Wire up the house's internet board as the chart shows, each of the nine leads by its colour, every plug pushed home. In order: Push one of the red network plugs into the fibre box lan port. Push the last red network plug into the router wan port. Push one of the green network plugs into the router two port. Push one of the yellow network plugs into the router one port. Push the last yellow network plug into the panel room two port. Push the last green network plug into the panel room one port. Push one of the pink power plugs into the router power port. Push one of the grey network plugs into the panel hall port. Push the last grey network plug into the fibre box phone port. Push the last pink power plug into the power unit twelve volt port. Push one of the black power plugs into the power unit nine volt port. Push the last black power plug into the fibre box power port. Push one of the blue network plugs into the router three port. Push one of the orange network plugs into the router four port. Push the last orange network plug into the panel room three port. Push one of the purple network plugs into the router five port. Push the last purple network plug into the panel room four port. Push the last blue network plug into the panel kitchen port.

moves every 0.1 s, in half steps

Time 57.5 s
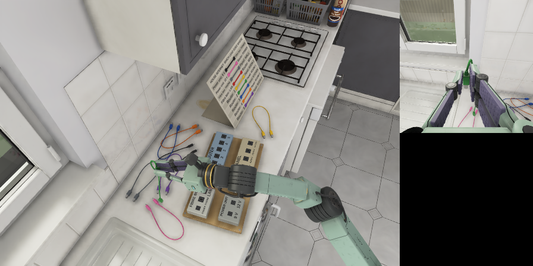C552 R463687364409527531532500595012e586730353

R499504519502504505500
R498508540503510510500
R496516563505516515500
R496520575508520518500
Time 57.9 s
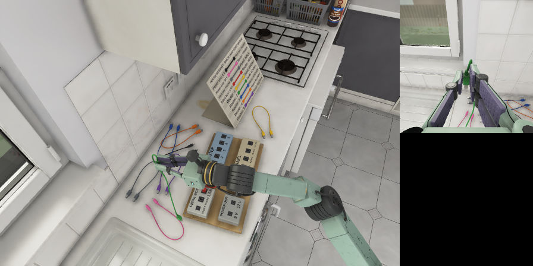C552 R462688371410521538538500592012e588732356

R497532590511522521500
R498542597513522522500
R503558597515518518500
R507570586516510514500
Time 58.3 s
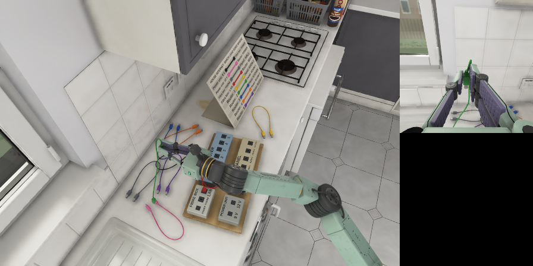C552 R462697391415504552552498586012e591742362

R515582580516504510500
R522586574515498506500
R530586569513492499500
R536588564510488495500
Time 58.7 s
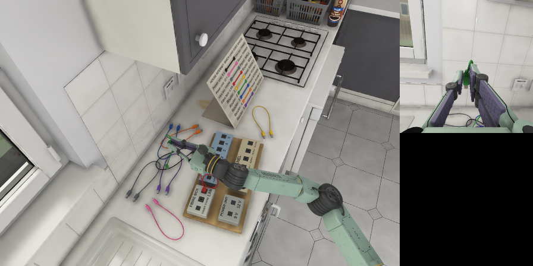C552 R467715407414495551551491585012e600758370

R543586558505488491500e567532527
R548588556502490488500e573514522
R552586551498490482500
R555586548492492480500
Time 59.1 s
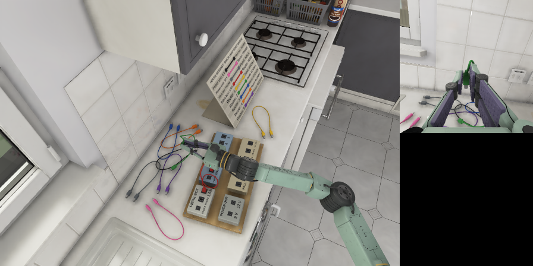C552 R477733418410501545544485589012e615763375

R559584547489496479500
R560582545489498479500
R564580545489498479500
R565576543487496483500
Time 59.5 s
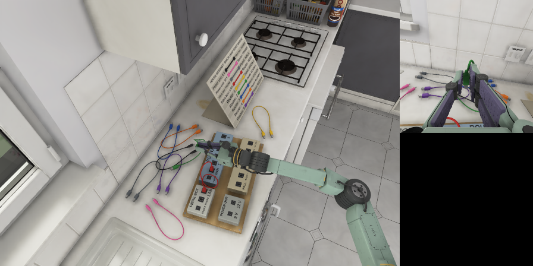C552 R490751428411517542540486591012e628761376

R567580544486496486500
R564580541484496490500
R553574535487494495500
R546566532487492501500
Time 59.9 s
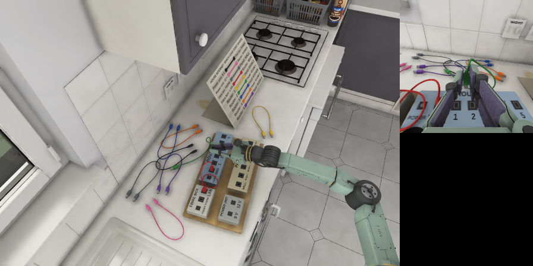C552 R503767436411528537536492593012e638766376

R530548522488492504500
R517536513492494505500
R507518505
hold
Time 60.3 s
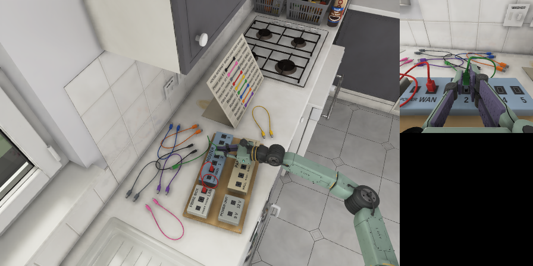C552 R508775440409527531532499595012e641776376

hold
R500500500498500499500
hold
hold
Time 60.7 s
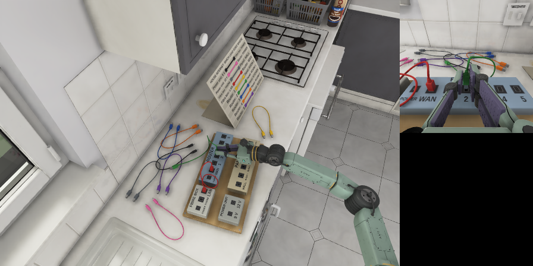C552 R508775440409527531532500595012e641775376

hold
R500502500503500499500
R500504500
R500508500503500499500
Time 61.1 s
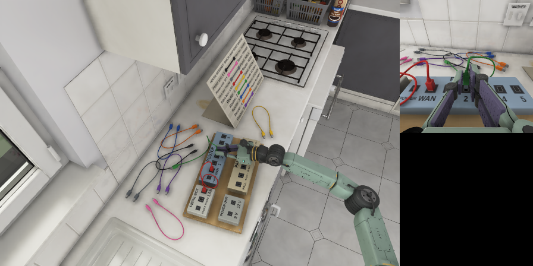C552 R508776440409527531532499595012e641775376

R500514500
R500520500501500498500
R500522500499500497500
R499526502498500495500
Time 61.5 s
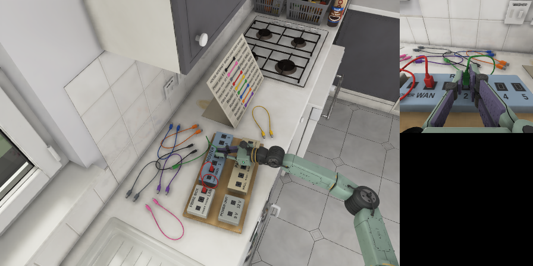C552 R508778440409527531532498595012e641777376

R497530501496500492500
R497526501
hold
hold
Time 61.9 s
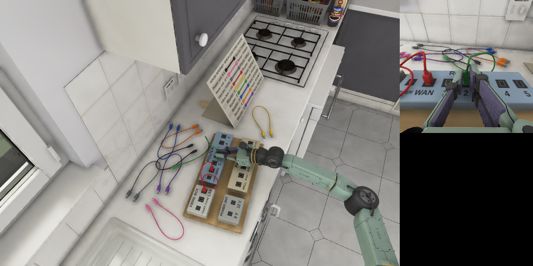C552 R508780440410529531532498595012e640777376

hold
hold
R499508502499500497500
R500502500501500498514
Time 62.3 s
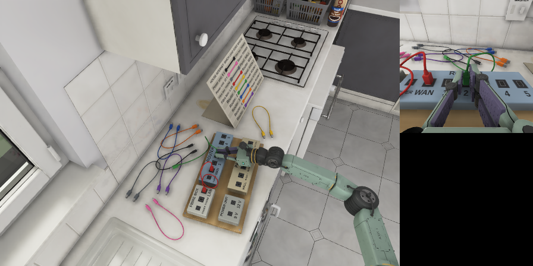C552 R508780440410529531532498595012e640777376

hold
R500500500500500500500
hold
hold
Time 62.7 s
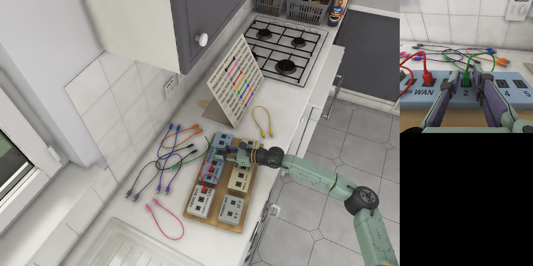C552 R508780440410529531532498595026e641777376

hold
R503500499
R522494493497500497500
R547484488493502491500
R580474487480508478500
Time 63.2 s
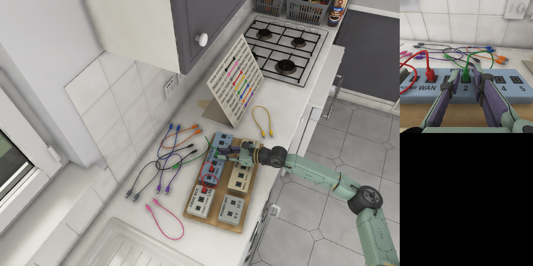C552 R512779438411532531533499595026e645774376

R602472489466514464500e556400487
R608480497455522454500
R609488504447530448500
R611496507445536448500
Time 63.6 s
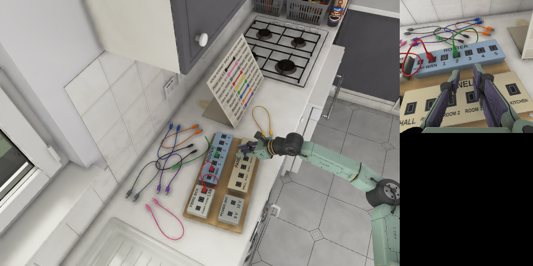C552 R534775437430565529549515586026e652753373

R616500504445540448500
R619504501450540452500
R609506500456536458500
R590506499465530468500
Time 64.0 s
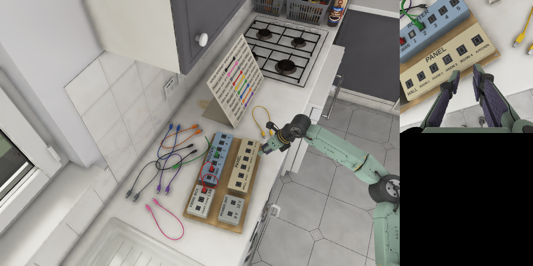C552 R558776438462591515576521562026e647740370

R560504499477520477500
R530504498488510487500
hold
hold
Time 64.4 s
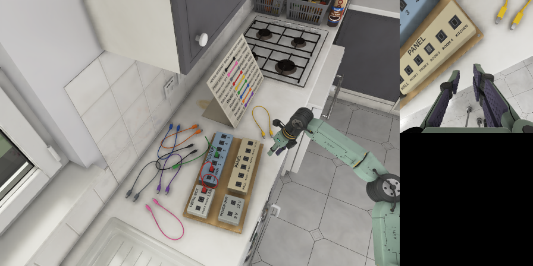C552 R567776437473596508583520552026e645738369

hold
B501499500
B505496500
B514489500
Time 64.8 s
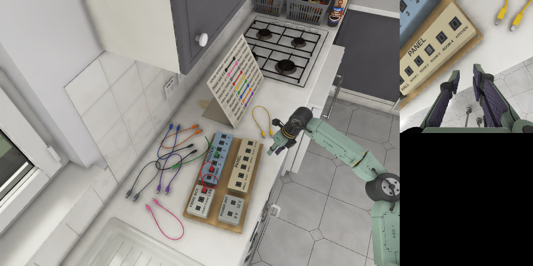C552 R566776439473596508583519552026e644738370

B524480500
B533472500
B540466500
B545463500
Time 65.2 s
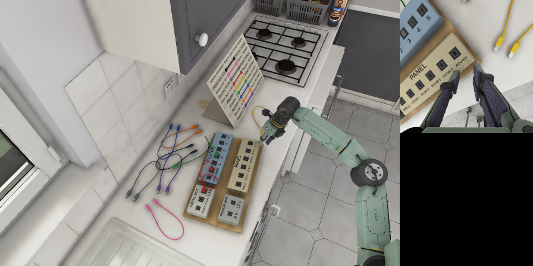C552 R556776455473596508583519552026e636738384

B548461501
B547462501
B545464500
B540467500
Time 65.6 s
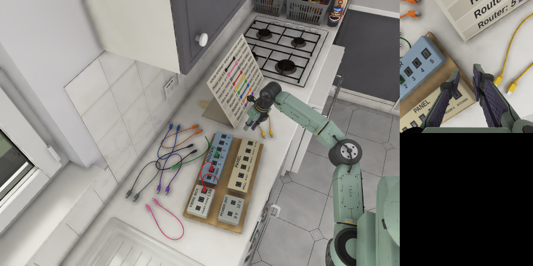C552 R542776476473596508583519552026e622738406

B534472500
B525479500
B515487500
hold
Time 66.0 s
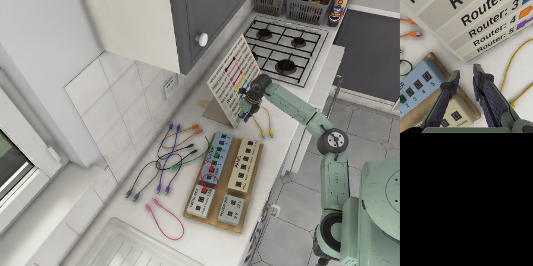C552 R536776487473596507583519552026e614738419

hold
hold
hold
hold
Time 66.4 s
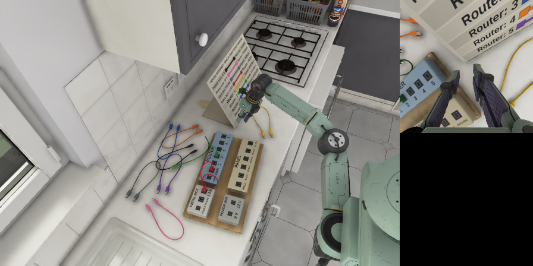C552 R536776487473596508583519552026e614738419

hold
hold
R519502501494506493500
R542504501486514486500
R568508500476524478500
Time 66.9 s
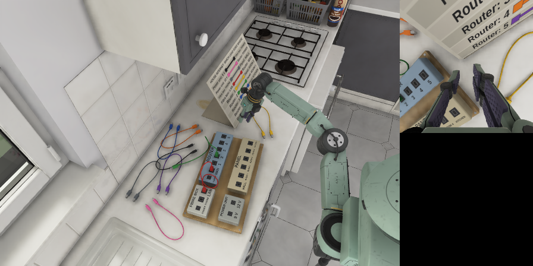C552 R540777487477597504586518547026e613737419

R585514499470532472500
R588518498467534467500
R580522495467532467500
R552520491474522473500
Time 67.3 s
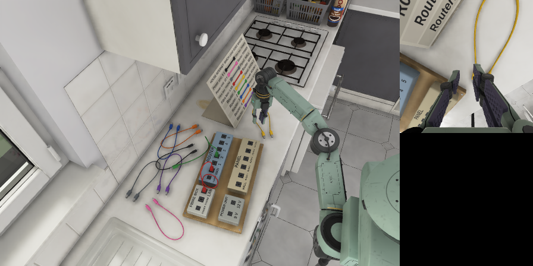C552 R558780486497599485597507522026e605739420

R526518493483512483500
R508510495493506491500
R503504499498502495500
hold
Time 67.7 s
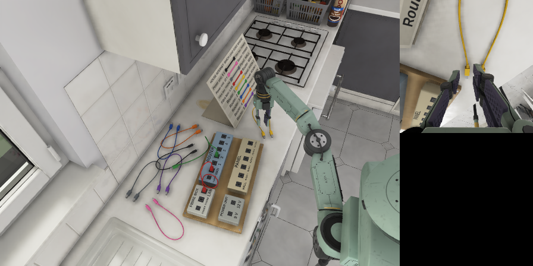C552 R561782485503597477599500516026e600741421

hold
R500514496500502500500
R502530490500504500500
R504542489500506500500
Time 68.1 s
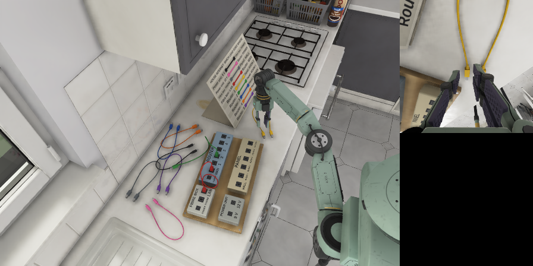C552 R561785484504597477599500515026e603742421

R505548487500506500500
R504542489
R501528492
R500516496
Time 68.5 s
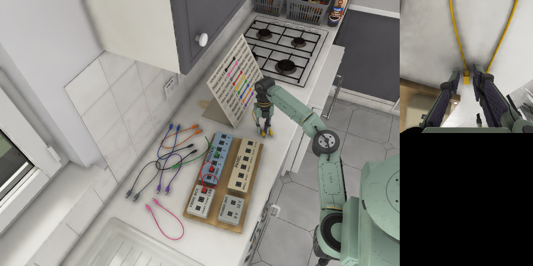C552 R562794482503597477599500512026e610744422

hold
hold
R500502500500500500474
hold
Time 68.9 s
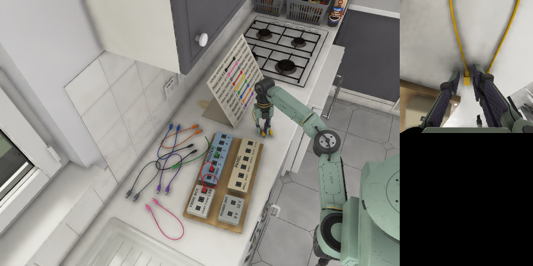C552 R562794482503597477599500512025e610744422

hold
hold
hold
hold
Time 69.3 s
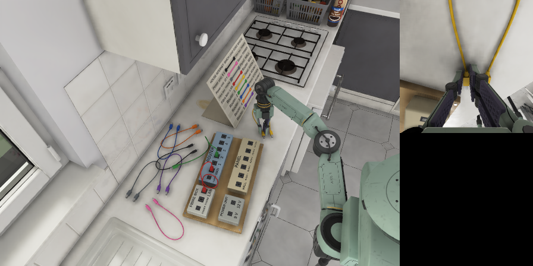C552 R562795482503597477599500512012e610744422

hold
hold
hold
hold
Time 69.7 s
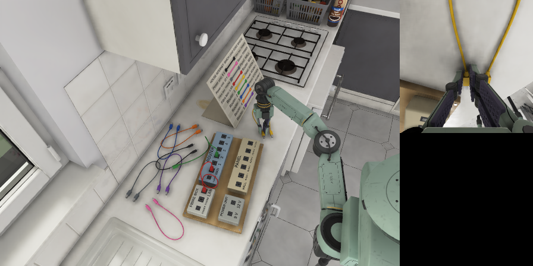C552 R562795482503597477599500512012e610744422

R498482499507496505500
R490460498514492509500
R464438493525482518500
R435428485533470525500
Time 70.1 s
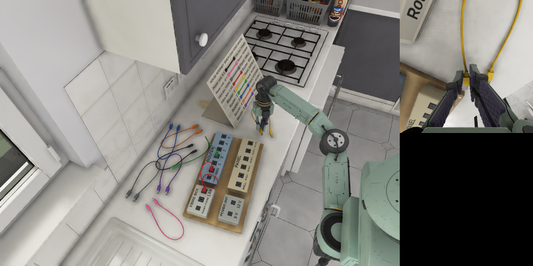C552 R556785481496599491597506523012e615739419

R423426472543462533500e568480478
R424430457548460539500e589516484
R432432435546464538500e593522479
R436432413543470535500e585510472
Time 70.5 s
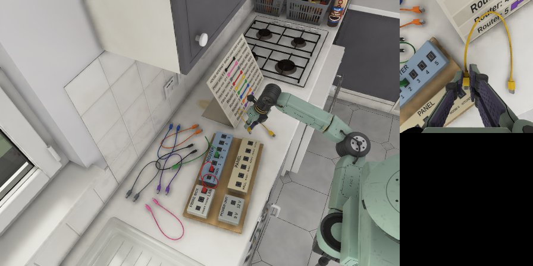C552 R541770470470593520584516552012e631738414

R436442402539474533500
R435452399538474535500
R437476404541472539500
R438500409545468540500
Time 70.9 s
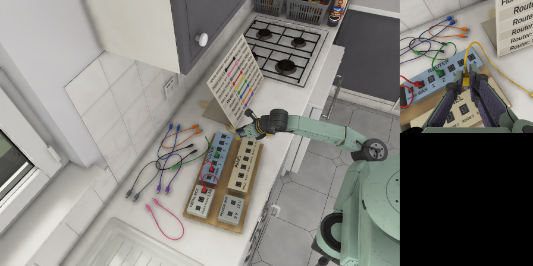C552 R527762450444574538568516571012e645741409

R431524415546466543500
R421538420547464545500
R417544429544462542500
R418544440539464540500
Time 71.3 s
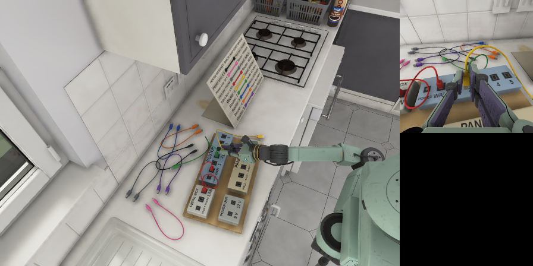C552 R511769434416539538544505590012e651759410

R438540465529472530500
R465534485520480520500
R487522500511488510500
hold
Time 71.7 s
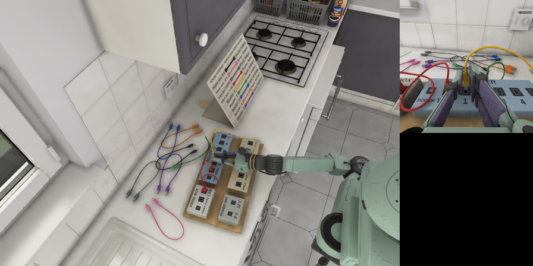C552 R504775431408523531532498595012e649779412

hold
hold
R501504498
R501508498
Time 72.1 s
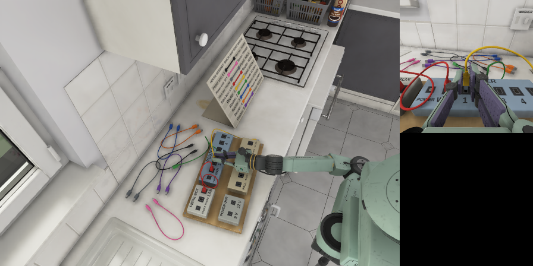C552 R504776430408523531532498595012e649779412

R501512498
R500514500
R498518499499502497500
R497522501498500495500
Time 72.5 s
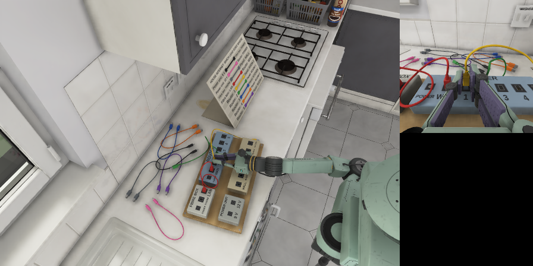C552 R504778430408524532532498595012e649782412

R497528501498500493500
R497528501498500493500
R497526501
hold
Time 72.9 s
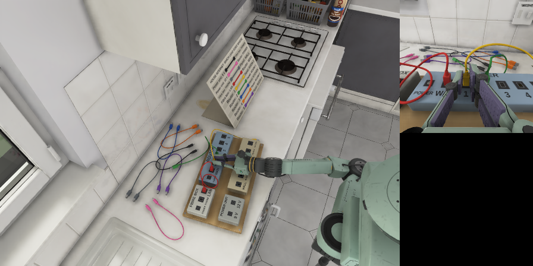C552 R504780430408525532532497595012e649783412

hold
R499510502497500497500
R500504500498502499514
R500502500
